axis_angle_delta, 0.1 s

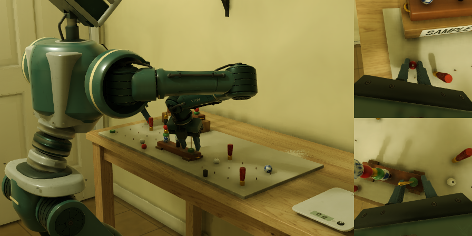R 419 -70 58, 45 21 -87, 43 -90 1, 42. L 548 353 38, 47 -17 -87, -35 -94 -1, 20. Base. Camera -619 -1265 590, 61 75 -26, 77 -63 -1

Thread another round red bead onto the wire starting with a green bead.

right position: -0.6 -0.6 1.8
left position: -0.4 -1.1 3.0; rotation: 0.00 0.00 1.00 1.0; gripper: 1.6
base: 0.0 0.0 0.0
